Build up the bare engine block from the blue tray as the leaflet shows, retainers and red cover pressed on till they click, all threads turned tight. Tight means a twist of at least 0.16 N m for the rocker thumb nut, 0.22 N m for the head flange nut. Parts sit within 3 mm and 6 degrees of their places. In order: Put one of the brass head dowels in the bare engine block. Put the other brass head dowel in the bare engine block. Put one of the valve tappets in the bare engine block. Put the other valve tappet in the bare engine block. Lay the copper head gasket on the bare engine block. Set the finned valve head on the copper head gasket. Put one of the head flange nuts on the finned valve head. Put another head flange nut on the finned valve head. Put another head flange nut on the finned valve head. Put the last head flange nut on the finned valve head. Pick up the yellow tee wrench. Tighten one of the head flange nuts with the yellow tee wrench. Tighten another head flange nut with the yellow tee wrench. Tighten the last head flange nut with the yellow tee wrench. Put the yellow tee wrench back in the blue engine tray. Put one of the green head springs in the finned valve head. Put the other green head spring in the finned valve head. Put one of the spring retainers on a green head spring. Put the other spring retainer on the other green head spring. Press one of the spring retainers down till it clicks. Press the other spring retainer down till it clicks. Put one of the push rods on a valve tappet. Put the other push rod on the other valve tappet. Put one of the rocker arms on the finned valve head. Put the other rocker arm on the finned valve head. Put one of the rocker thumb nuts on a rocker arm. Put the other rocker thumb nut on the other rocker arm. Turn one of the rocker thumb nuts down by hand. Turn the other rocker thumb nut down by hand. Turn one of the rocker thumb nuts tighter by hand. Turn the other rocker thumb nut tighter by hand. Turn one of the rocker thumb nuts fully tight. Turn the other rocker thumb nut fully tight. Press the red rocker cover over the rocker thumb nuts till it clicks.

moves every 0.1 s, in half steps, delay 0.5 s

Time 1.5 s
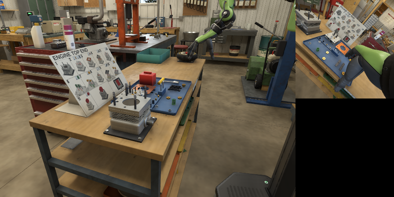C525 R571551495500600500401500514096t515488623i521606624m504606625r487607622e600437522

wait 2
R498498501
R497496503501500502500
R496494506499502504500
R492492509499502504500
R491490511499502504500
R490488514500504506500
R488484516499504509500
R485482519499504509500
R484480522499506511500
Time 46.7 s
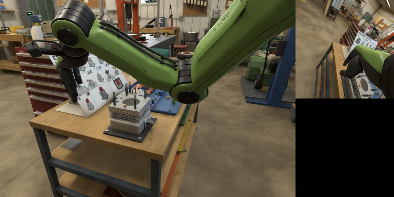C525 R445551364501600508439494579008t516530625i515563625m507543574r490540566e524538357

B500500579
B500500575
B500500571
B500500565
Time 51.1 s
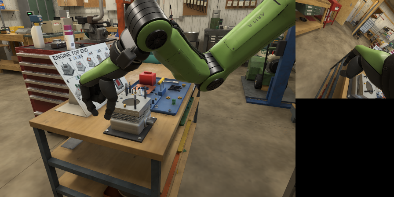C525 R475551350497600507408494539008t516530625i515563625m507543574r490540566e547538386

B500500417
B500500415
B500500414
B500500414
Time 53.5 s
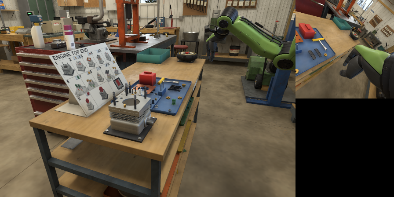C525 R580551485505600506495494600008t516530625i515563625m507543574r490540566e641538435

R414556513494466500500
R406560507494464500500
R403556499496464501500
R402554489497464503500
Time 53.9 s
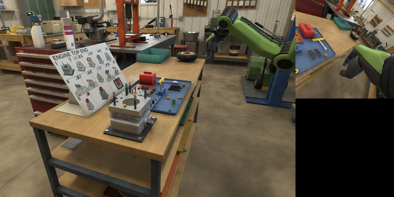C525 R578552485505600505493495600008t516530625i515563625m507543574r490540566e640538435

R402552483499464503500
R402548475501462504500
R402546468504462505500
R404542461504464505500
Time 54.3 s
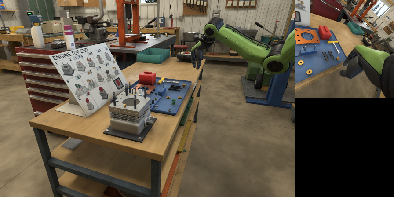C525 R561563488505600500471501596008t516530625i515563625m507543574r490540566e627540430

R404538455506464504500
R404532449506464504500
R409528445506466504500
R425522450506472504500
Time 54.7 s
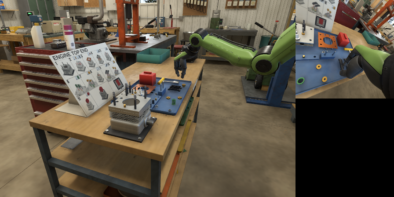C525 R541574485504600500446502584008t516530625i515563625m507543574r490540566e613540425

R445516461506480504500
R472506478503488503500
R491502490
hold
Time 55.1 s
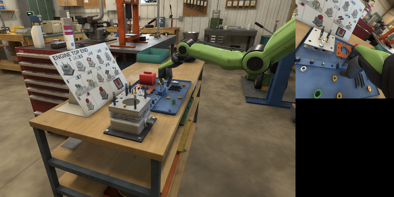C525 R518583475501600504424498565008t516530625i515563625m507543574r490540566e597536417

hold
hold
R506516494
R513534489
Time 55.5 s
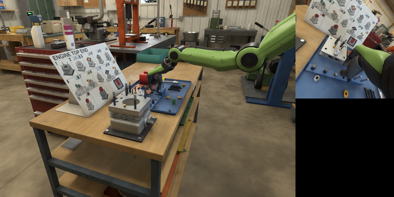C525 R508586468498600507416495555008t516530625i515563625m507543574r490540566e593535415

R514542491
R507540496
R501532497
R499526498
R500514500
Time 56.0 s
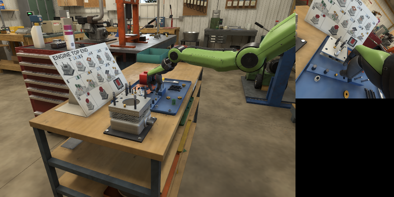C525 R509588467498600507416494554008t516530625i515563625m507543574r490540566e594536414

hold
hold
Rt499505500i500497501
Rt499506500
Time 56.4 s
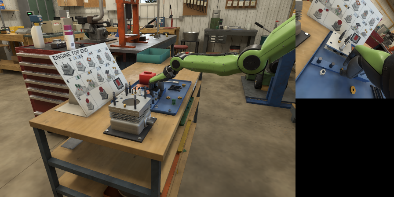C525 R510595466498600507416494554008t516530625i515563625m507543574r490540566e594536413

Rt500506500i501495500
Rt500506500i501493500
Rt500505500i501493500
Rt500500499i501493499
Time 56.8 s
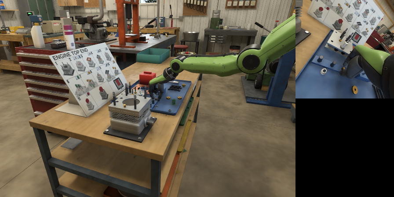C525 R510597466498600507416494554008t516531625i515563625m507543574r490540566e594536414

Rt501506498i501494498r500500499
Rt501510497i501492497m500500497r500500497
Rt501511497
Rt501510497i501493497m500500497r500500497
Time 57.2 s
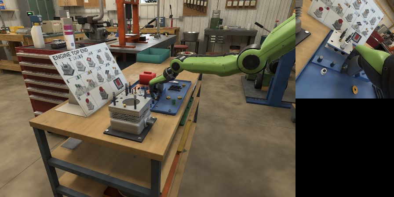C525 R510597466498600507416494554000t515536625i516557626m507543574r490540566e594536414

Rm500500497r500500497
Rm500500497
Rm500500497r500500497
hold
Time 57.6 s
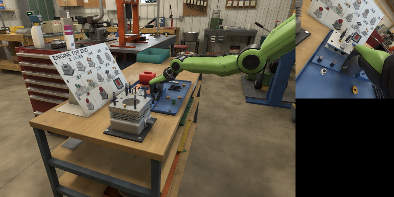C525 R510597466498600507416494554000t515537625i516555626m507544572r490540564e594536414

Rm500500497r500501498
hold
hold
R498496501m500501499r500501499
R498490501
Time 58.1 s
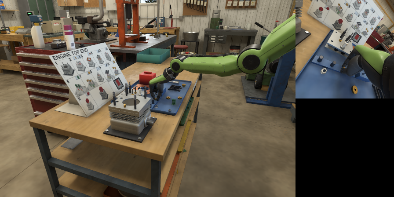C525 R511597466498600507416494554000t515537625i516556626m507544568r490541560e594536414

R498482501
R500480500
R500474500
R500472500
R500482500
hold
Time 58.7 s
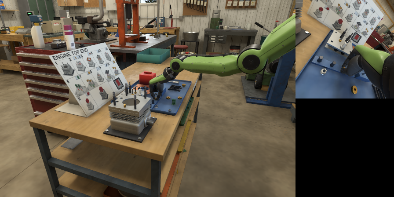C525 R510596466498600507416494554000t515537625i516556626m507545565r490542558e594536414

hold
hold
hold
R518490511497508499500
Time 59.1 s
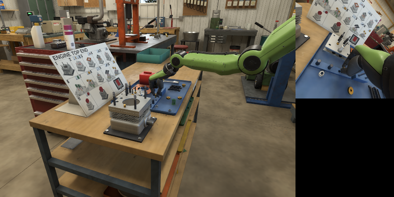C525 R510591466498600507416494554000t515537625i516556626m507545565r490542558e595537413

R538480526495516497500
R559484540492524494500
R574490548489532493500
R582492552489536493500
R583490549492536494500
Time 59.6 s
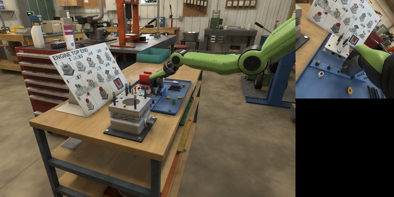C525 R511590467498600507417495556000t515537625i516556626m507545565r490542558e596537414

R584488547492536494500
R584486545494536494500
R583482543494536496500
R584480538496538495500
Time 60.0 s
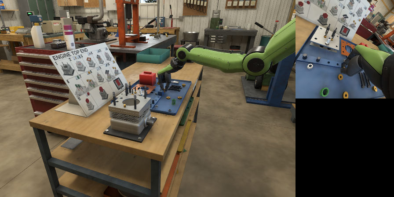C525 R526587476503600499431503573000t515537625i516556626m507545565r490542558e603539419

R582478535496538495500
R582476533498536494500
R579472531501536496500
R578470528501538496500
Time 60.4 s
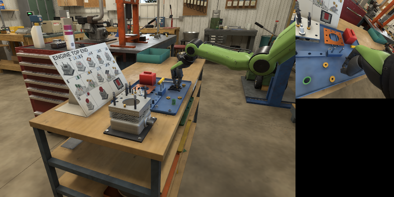C525 R542584484505600494450508586000t515537625i516556626m507545565r490542558e611540423

R577466524503538497500
R576466522505536496500
R576464520505536496500
R574462516507536496500
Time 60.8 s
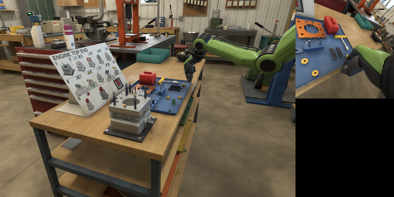C525 R559580492506599491476511597000t515538625i516556626m507545565r490542558e620540429

R571458513510536497500
R571458511510536497500
R568458508510536497500
R563460505511532496500
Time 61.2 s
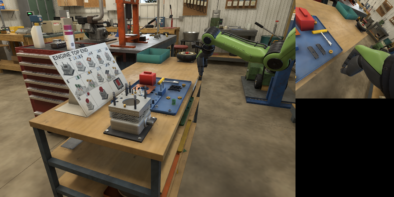C525 R575573497506599492504508600000t515538625i516556626m507545565r490542558e630538434

R551472503510524499500
R539486502508518499500
R520494502
R506498500
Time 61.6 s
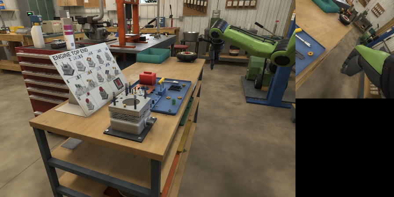C525 R590564500506600497531501595000t515538625i516556626m507545565r490542558e640535438

R502500499499500498500
hold
hold
hold
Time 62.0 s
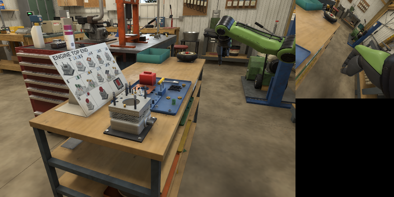C525 R600559501506600503546494588000t515538625i516556626m507545565r490542558e647532441

B500500502
B500500510
B500500522
R497500499 B500500534
R495500497 B500500545
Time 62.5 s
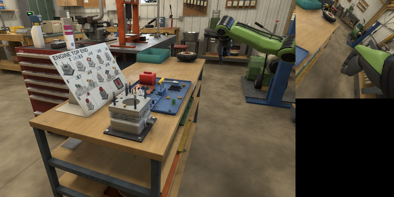C525 R600559501507600503546494588000t515538625i516556626m507545565r490542558e647532441

B500500554
B500500562
R499498498500500500500 B500500568
B500500574
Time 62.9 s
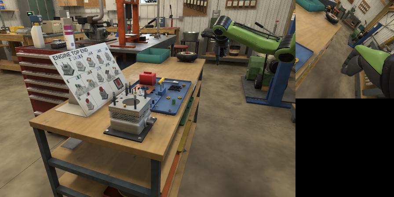C525 R591559499507600503541494591000t515538625i516556626m507545565r490542558e641532441

R497500499 B500500577
B500500580
B500500580
B500500579
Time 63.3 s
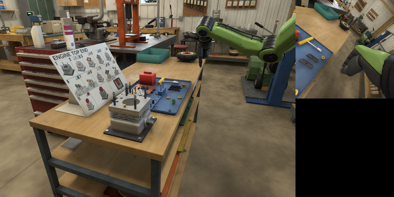C525 R566559490506600504527494596000t515538625i516556626m507545565r490542558e628532441

B500500575
B500500571
B500500564
B500500556
